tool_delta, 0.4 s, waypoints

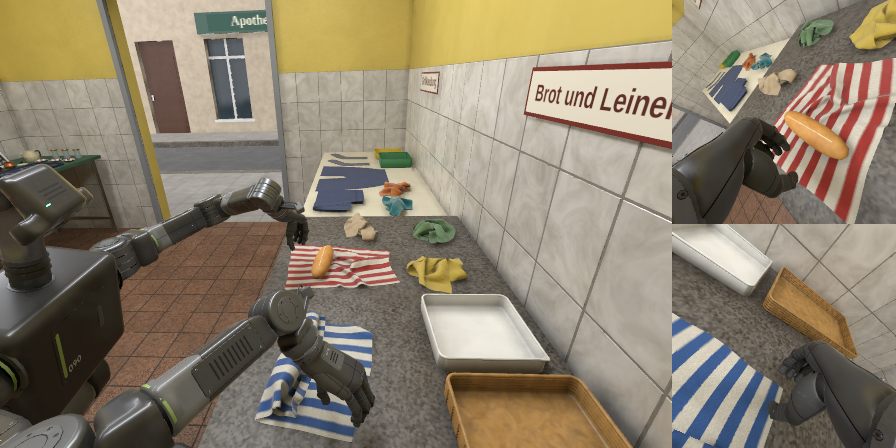R -2 545 419, 0 100 0, 97 0 -23, 43, tips 15 14 125, 21 73 126, 4 73 126, -12 73 121, -27 79 109. L -139 491 948, -2 100 -1, -53 -2 -85, 33, tips 15 -23 125, 21 -70 126, 4 -71 125, -13 -70 122, -27 -72 109. Base. Camera 604, -1 41 91, 100 3 0

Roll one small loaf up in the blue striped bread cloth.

R500500504500500499489t500506500i500495500m500497500r500497500l499496500 L578541484501500535494t500495500i500504500m500502500r500500500l500501500
